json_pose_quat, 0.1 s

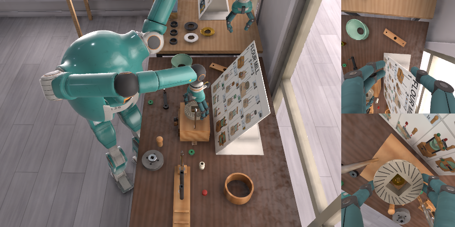R 383 241 140, 0 -1 -100, 100 8 0, 93, tips 0 -56 146, 12 54 147, -12 54 147. L 264 611 352, 1 1 -100, 63 78 1, 54, tips 0 36 145, 12 -35 146, -12 -35 147. Base. Camera 1019 -359 1221, -50 36 -79, 62 78 -3
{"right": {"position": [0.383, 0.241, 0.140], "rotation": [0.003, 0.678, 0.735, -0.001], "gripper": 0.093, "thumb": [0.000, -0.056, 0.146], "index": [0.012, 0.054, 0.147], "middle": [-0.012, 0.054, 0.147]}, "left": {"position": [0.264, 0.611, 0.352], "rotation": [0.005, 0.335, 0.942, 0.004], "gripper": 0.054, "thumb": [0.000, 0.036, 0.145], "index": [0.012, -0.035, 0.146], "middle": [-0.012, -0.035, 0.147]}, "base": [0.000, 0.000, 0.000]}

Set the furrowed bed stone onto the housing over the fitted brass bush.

{"right": {"position": [0.383, 0.241, 0.138], "rotation": [0.003, 0.678, 0.735, 0.000], "gripper": 0.078, "thumb": [0.000, -0.039, 0.146], "index": [0.012, 0.042, 0.147], "middle": [-0.012, 0.041, 0.147]}, "left": {"rotation": [0.005, 0.334, 0.942, 0.004], "thumb": [0.000, 0.037, 0.146]}}
